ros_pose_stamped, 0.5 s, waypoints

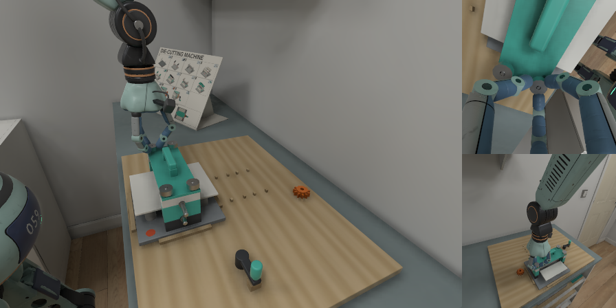R 353 35 971, 0 -1 -100, -100 9 0, 20, tips 0 -18 144, 15 8 145, -16 9 145. Base. Camera 308 -504 1237, 37 79 -49, 91 -41 3
pose: {position: {x: 0.3529, y: 0.0353, z: 0.9709}, orientation: {x: 0.676, y: -0.737, z: 0.003, w: 0.001}}
gripper: {position: 0.0197}
thumb: {thumb_x: 0.0000, thumb_y: -0.0180, thumb_z: 0.1444}
index: {index_x: 0.0147, index_y: 0.0084, index_z: 0.1446}
middle: {middle_x: -0.0163, middle_y: 0.0090, middle_z: 0.1451}
base: {forward: 0.0000, left: 0.0000, turn_left: 0.000}

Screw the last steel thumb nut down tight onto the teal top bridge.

pose: {position: {x: 0.3539, y: 0.0350, z: 0.9709}, orientation: {x: 0.390, y: -0.921, z: 0.003, w: 0.001}}
gripper: {position: 0.0041}
thumb: {thumb_x: 0.0000, thumb_y: -0.0063, thumb_z: 0.1384}
index: {index_x: -0.0034, index_y: -0.0017, index_z: 0.1337}
middle: {middle_x: 0.0023, middle_y: -0.0016, middle_z: 0.1340}
base: {forward: 0.0002, left: 0.0000, turn_left: 0.000}
